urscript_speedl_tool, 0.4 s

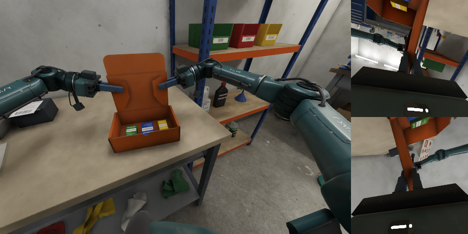R -57 192 470, -94 25 -25, 24 -6 -97, 14. L -209 190 434, 94 25 22, -24 6 97, 9. Base. Camera 1213, 0 60 80, 100 0 0

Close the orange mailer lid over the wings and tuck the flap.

speedl(in_tool([0.000, 0.000, -0.001, -0.01, 0.00, -0.01]), a=5) # right
rq_move(255) # right
speedl(in_tool([-0.001, -0.001, 0.000, -0.01, 0.01, 0.02]), a=5) # left
rq_move(255) # left
set_base([0.000, 0.000, 0.000])
